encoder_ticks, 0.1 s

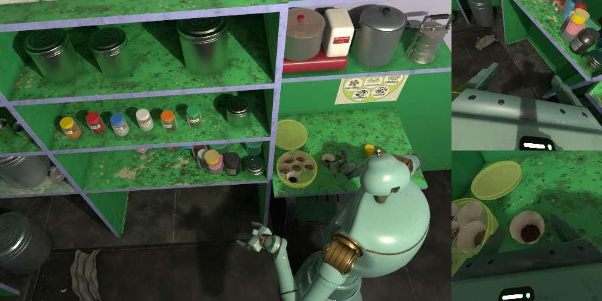R joints -16 51 -27 110 -11 -67 -65, 362 -425 63, 72 -41 -56, -50 -87 -1, 94. L joints -5 42 -23 126 15 -67 -113, 435 273 173, 82 0 -57, 0 -100 0, 110. Torso joints 509. Base. Camera 29 773 1800, 40 -41 -82, -77 -64 -6
1862,2627,1736,3295,1925,1285,1312,94,1996,2527,1787,3481,2224,1284,758,110,509,0,0,2048

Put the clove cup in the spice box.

1865,2626,1733,3286,1921,1292,1313,94,1996,2527,1787,3481,2223,1285,758,110,509,0,0,2048
